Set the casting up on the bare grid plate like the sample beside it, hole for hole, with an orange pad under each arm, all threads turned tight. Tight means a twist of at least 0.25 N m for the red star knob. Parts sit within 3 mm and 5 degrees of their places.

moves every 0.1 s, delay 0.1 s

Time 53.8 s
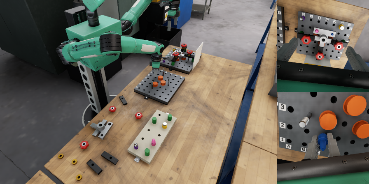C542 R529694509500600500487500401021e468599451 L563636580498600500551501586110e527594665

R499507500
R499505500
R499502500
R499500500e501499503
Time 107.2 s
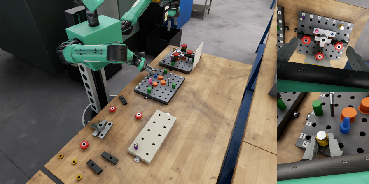C542 R527695523582556488485500401035e474612452 L563636580498600500551501586110e527594665

hold
R498492500
R498479500
R498466497e488475492
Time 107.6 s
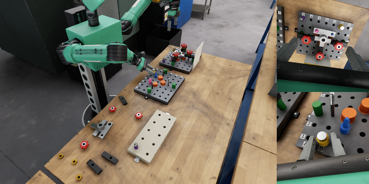C542 R527692523582556488485500401035e472610452 L563636580498600500551501586110e527594665

R498458491e482468489
R496459479500501501504e474469478
R493467464501501503500e464474465
R492478454501501505503e459481460
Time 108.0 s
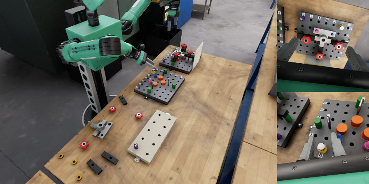C542 R526676516581557487485500401039e460597442 L563636580498600500551501586110e527594665

R491488448501502507500e457486461
R490495447501503509504e456489462
R490498447502503510500e456492467
R490501447502503511500e457493472
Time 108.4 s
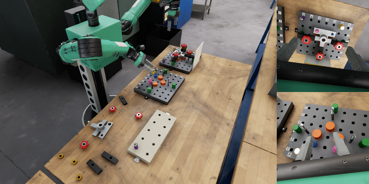C542 R522671493573567487482500402046e440591426 L563636580498600500551501586110e527595665

R490501446502503511500e458493477
R489501445502503511500e460495481
R489501446502503511500e464497484
R489501447502503512500e467499486
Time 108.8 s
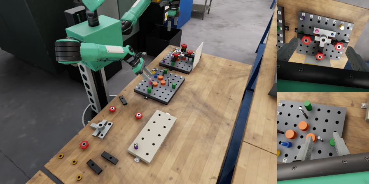C542 R517672469560578487477501403046e421589417 L563636580498600500551501586110e527595665

R489501447502503512500e471502488
R489501446502504511500e473505488
R489501447502504511500e478508489
R489501447502503511500e481510490
